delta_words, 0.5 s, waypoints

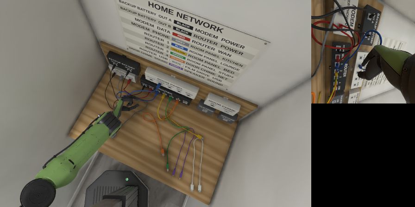R -115 1122 376, 97 14 19, -9 -52 85, 11, tips 15 28 124, 15 65 126, 7 44 75, -10 41 66. Base. Camera 2063, -1 95 31, 100 1 0

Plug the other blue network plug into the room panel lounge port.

R left 9 down 6 near 3 ccw 1 tipleft 3 open 1t501499500i500500499m500501501r499500500 B500500500
